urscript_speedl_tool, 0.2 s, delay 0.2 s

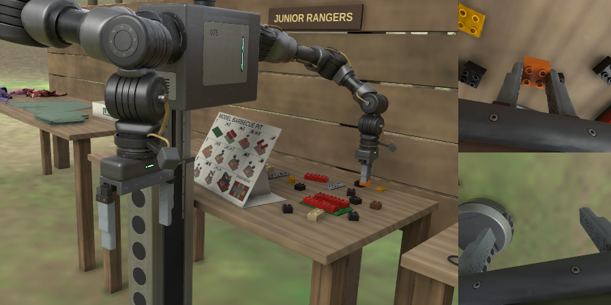R -134 289 676, 0 100 0, -58 0 -81, 110. L 532 480 1656, 0 100 0, -57 0 -82, 31. Base. Camera 541, 1 23 97, 100 -3 0

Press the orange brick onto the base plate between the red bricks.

speedl(in_tool([0.000, 0.000, 0.000, 0.00, 0.00, 0.00]), a=5) # right
rq_move(0) # right
speedl(in_tool([-0.137, 0.201, -0.016, 0.00, -0.01, -1.31]), a=5) # left
rq_move(255) # left
set_base([0.000, 0.000, 0.00])
